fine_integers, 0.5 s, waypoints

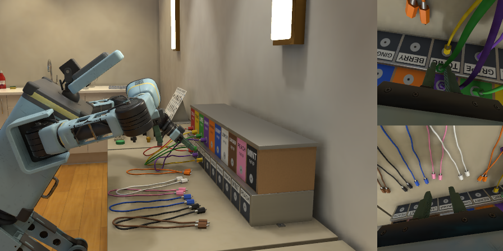R 480 -95 230, 26 1 -96, -1 100 1, 38. L 672 193 115, 75 -11 -66, 15 99 0, 19. Base. Camera 308 -1543 557, 19 96 -19, 98 -20 -1
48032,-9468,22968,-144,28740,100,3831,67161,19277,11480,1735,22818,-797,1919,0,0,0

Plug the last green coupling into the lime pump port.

48030,-9476,23054,-143,28727,94,3831,66061,27055,19391,-16,21527,-47,0,3,-7,-5
